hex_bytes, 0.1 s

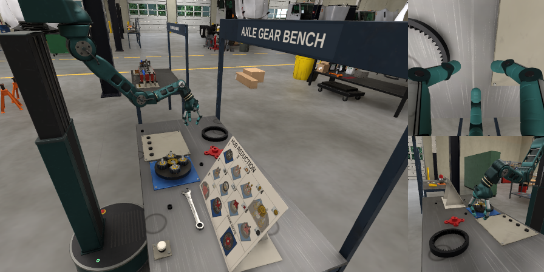R -71 588 1247, 0 100 0, -98 0 22, 56, tips 0 -37 152, 31 18 152, -31 18 153. Base. Camera 708, 1 49 87, 100 -2 0

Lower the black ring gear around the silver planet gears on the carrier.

8008008008008008009F8800800800800800800800800800863800800
